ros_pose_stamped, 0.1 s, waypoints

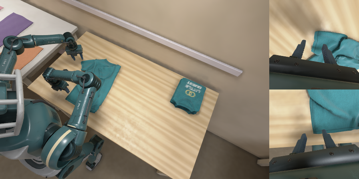R 310 146 890, 2 -1 -100, 14 -99 2, 47. L 582 247 886, 0 0 -100, 63 -77 1, 50. Base. Camera 111 -490 1844, 42 20 -89, 49 -87 3
right_pose: {position: {x: 0.3096, y: 0.1459, z: 0.8903}, orientation: {x: 0.998, y: 0.070, z: 0.009, w: 0.007}}
right_gripper: {position: 0.0475}
left_pose: {position: {x: 0.5822, y: 0.2465, z: 0.8864}, orientation: {x: 0.942, y: 0.336, z: 0.002, w: 0.003}}
left_gripper: {position: 0.0500}
base: {forward: 0.0000, left: 0.0000, turn_left: 0.000}

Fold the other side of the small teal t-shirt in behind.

right_pose: {position: {x: 0.3047, y: 0.1518, z: 0.8658}, orientation: {x: 0.998, y: 0.065, z: 0.007, w: 0.004}}
left_pose: {position: {x: 0.5874, y: 0.2476, z: 0.8619}, orientation: {x: 0.939, y: 0.343, z: 0.003, w: 0.002}}
base: {forward: 0.0003, left: 0.0001, turn_left: 0.000}
